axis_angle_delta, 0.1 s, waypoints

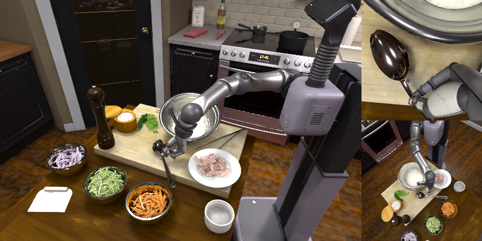R 622 189 988, 78 32 -53, -48 -24 -85, 0, tips 14 36 104, 14 44 105, 5 37 53, -8 36 47. Camera 555 830 1613, 1 -81 -59, -100 -2 1

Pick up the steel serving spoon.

position: -0.1 0.2 0.9; rotation: -0.10 -0.52 -0.85 0.4; thumb: 0.3 2.3 -1.3; index: 0.6 -2.6 -1.5; middle: 0.0 0.0 0.0; ring: 0.0 0.0 0.0
